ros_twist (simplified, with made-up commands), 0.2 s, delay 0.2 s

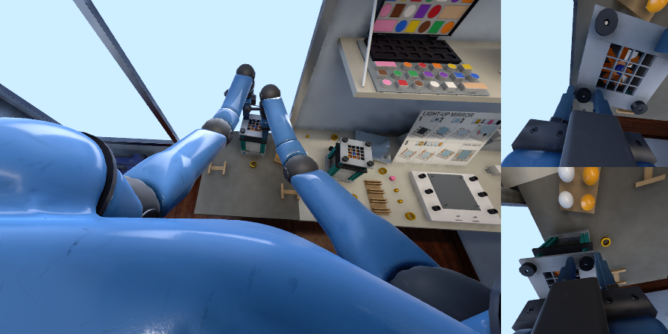R 613 92 207, -1 0 -100, -99 -17 1, 38. L 708 215 205, 0 0 -100, -99 -16 0, 38. Base. Camera 90 17 871, 43 12 -89, 28 -96 0

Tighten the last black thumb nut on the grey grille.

right_twist: {linear: {x: 0.001, y: -0.005, z: 0.066}, angular: {x: -0.01, y: 0.00, z: 0.00}}
right_gripper: {position: 0.038}
left_twist: {linear: {x: -0.002, y: 0.005, z: 0.068}, angular: {x: 0.00, y: 0.00, z: 0.00}}
left_gripper: {position: 0.038}
cmd_vel: {linear: {x: 0.000, y: 0.000}, angular: {z: 0.00}}
